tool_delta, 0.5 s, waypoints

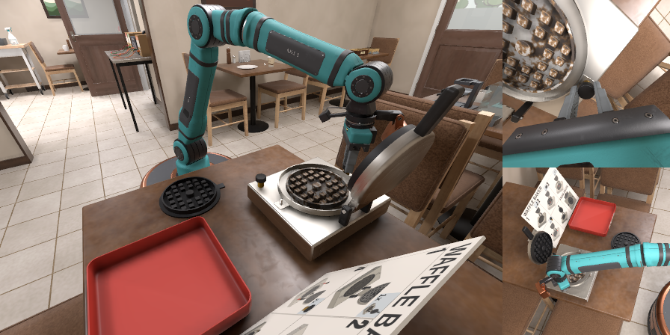R 268 351 553, 0 100 0, 19 0 98, 28. Camera 1200, -1 54 84, 100 2 0

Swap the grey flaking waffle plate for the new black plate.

R500500500500500359492
